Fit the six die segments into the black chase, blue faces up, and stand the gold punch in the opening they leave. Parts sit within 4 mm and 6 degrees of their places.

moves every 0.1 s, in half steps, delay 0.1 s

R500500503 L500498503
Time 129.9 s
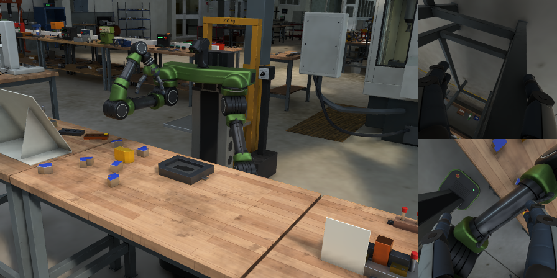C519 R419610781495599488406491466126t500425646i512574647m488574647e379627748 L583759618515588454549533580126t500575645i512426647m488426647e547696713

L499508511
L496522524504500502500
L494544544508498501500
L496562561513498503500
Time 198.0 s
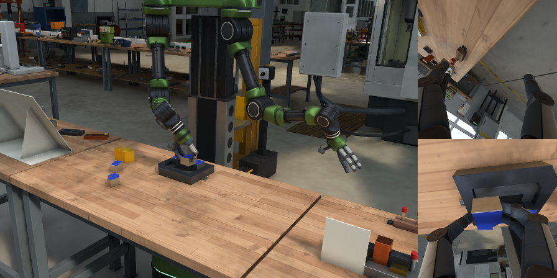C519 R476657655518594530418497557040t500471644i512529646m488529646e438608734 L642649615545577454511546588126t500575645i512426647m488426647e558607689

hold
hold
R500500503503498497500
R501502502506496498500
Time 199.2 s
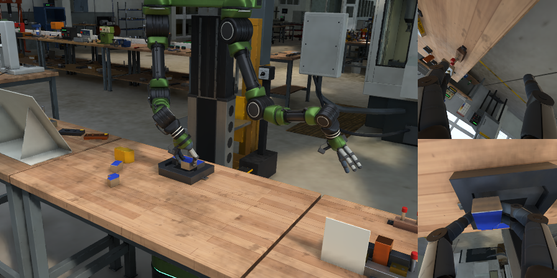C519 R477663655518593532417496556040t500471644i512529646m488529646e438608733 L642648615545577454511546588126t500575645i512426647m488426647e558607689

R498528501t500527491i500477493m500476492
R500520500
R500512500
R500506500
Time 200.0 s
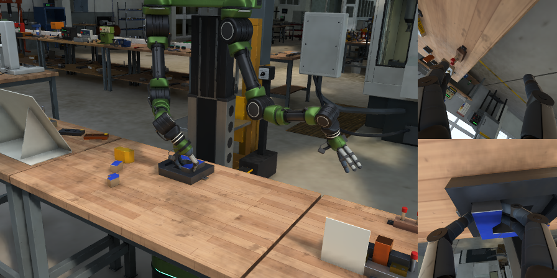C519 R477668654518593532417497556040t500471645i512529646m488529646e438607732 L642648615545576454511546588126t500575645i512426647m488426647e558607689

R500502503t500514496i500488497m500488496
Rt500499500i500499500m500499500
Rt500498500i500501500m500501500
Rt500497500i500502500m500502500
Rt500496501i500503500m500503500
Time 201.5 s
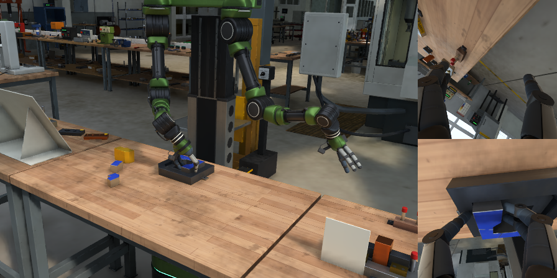C519 R477668654518593532417497556057t500461646i512536647m488536647e438607732 L642648615545577454511546588126t500575645i512426647m488426647e558607689

R466448512490494503500t500501500
R433450522480490507500t500503500
R400462533472486507500t500504500
R380472537470486507500
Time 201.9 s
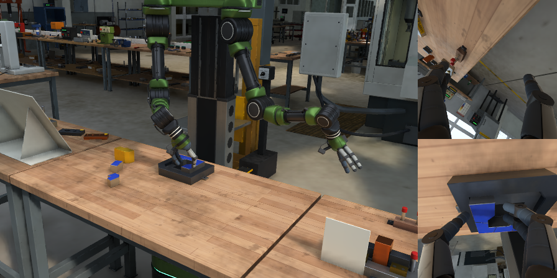C519 R473661655516595528416498554058t500460646i512536647m488536647e436609735 L642649614545577454511546588126t500575645i512426647m488426647e558607689

R371480539470486507500
R367486537470486507500
R366490539471486509500
R366494539471486509500
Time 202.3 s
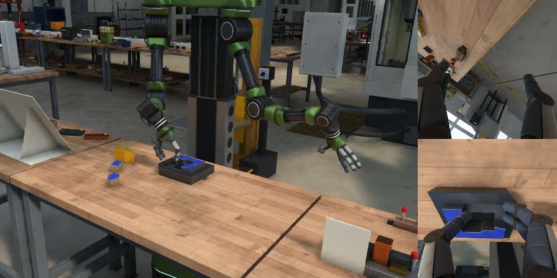C519 R450657661510599510412505547055t500463646i512536647m488536647e430615751 L642648615545576454511546588126t500575645i512426647m488426647e558607689

R366496539471486509500 L500498503
R366498539472486507500
R366500539472486507500
R366502539471486509500
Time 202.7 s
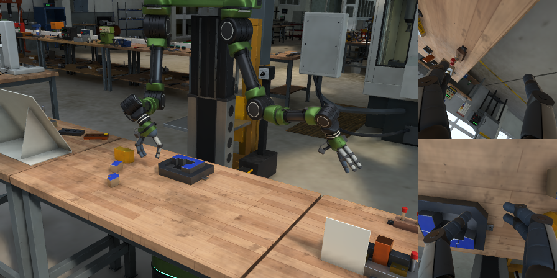C519 R431657666507600496409508540055t500463646i512536647m488536647e428616759 L642648615545577454511546588126t500575645i512426647m488426647e558607689

R366506539471486509500
R369508539471484509500
R376512535471486509500
R392516533471486509500
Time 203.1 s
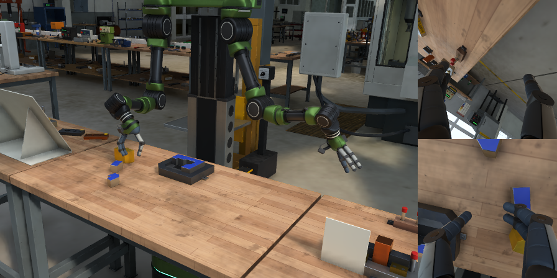C519 R409658671504598480405510531055t500463646i512536647m488536647e426617765 L642648615545577454511546588126t500575645i512426647m488426647e558607689

R420522525477490506500
R450524518483492504500
R474520509490496503500
hold
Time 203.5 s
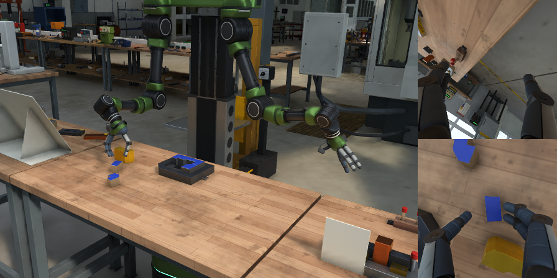C519 R395661675502594467403511523055t500463646i512536647m488536647e426617768 L642648615545577454511546588126t500575645i512426647m488426647e558607689

R497506503
hold
hold
hold
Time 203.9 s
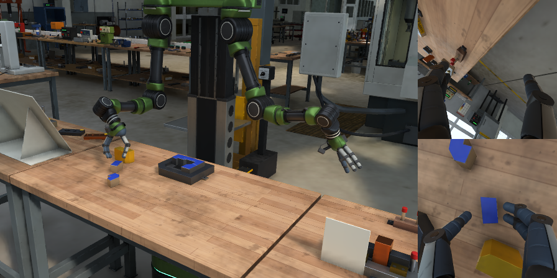C519 R394663675502594465403510522055t500463646i512536647m488536647e426617768 L642649615545577454511546588126t500575645i512426647m488426647e558607689

R498514501t500505500i500496500m500496500
R497528500t500505499i500497500m500497500
R497542500t500514497i500490498m500489498
R497546500t500504499i500497499m500497499
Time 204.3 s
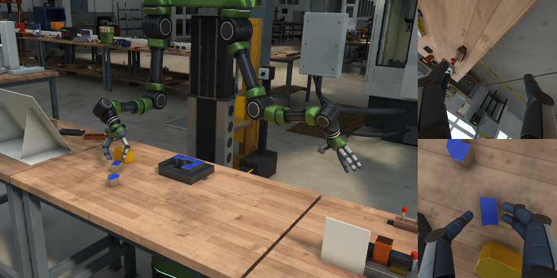C519 R393665675502594465403510522049t500467645i512533647m488533647e426617768 L642648615545577454511546588126t500575645i512426647m488426647e558607689

R498546501t500512497i500490498m500490498
R500540503t500496501i500502501m500502501
R500528503
Rt500492502m500505501
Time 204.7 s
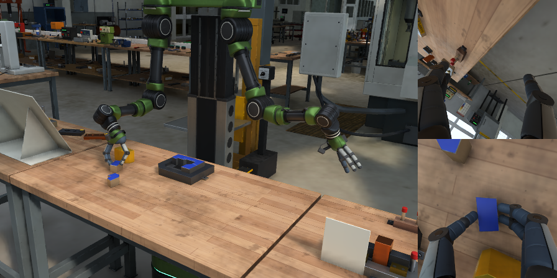C519 R393673675502594465403510522039t500472645i512528646m488528646e426617768 L642649615545577454511546588126t500575645i512426647m488426647e558607689

Rt500496501
Rm500501500
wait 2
Rt500505500i500495500m500495500
hold
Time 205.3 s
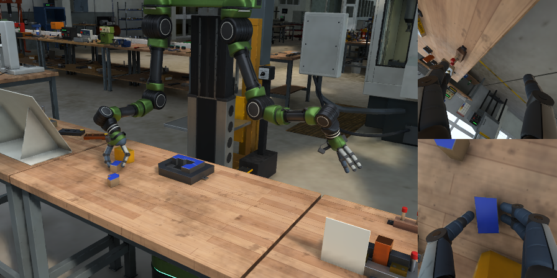C519 R393674675502594465403510522044t500469646i512530646m488530646e426617768 L642648615545577454511546588126t500575645i512426647m488426647e558607689

Rt500505500m500495500
Rt500505500i500495500m500495500
Rt500505500i500495500m500495500
Rt500505500m500501500
Rt500506498i500496499m500496499
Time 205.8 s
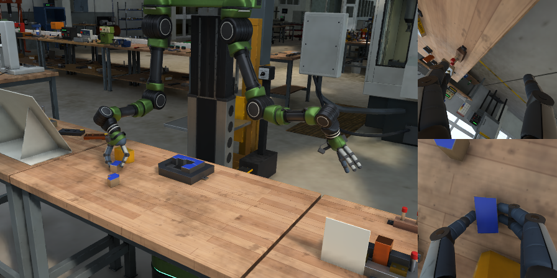C519 R393674675502594465403510522033t500474646i512524647m488525647e426617768 L642648615545577454511546588126t500575645i512426647m488426647e558607689

Rt500517494i500488496m500487496
Rt500526489i500480493m500478493
Rt500527488i500478492m500477492
R500490503499500498500t500527488i500477492m500477492
